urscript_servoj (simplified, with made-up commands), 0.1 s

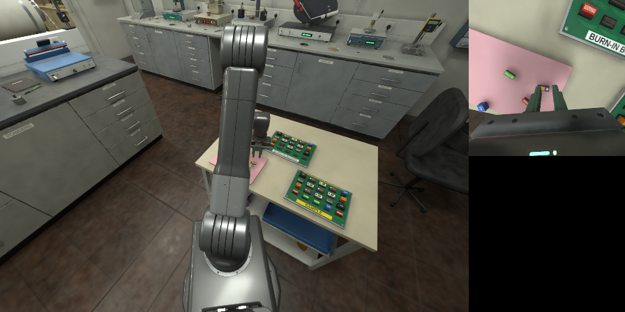R joints 14 47 95 0 38 -1, 496 -181 69, 1 -1 -100, -23 -97 1, 22. Torso joints 408. Base. Camera -90 -8 737, 66 -6 -75, -9 -100 0
servoj([0.2528, 0.8238, 1.6536, -0.0085, 0.6560, -0.0113])
rq_move(205)
set_torso([0.408])
set_base([0.000, 0.000, 0.0000])

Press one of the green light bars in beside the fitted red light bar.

servoj([0.2143, 0.8005, 1.7399, -0.0028, 0.6000, 0.2687])
set_base([0.000, 0.000, 0.0001])
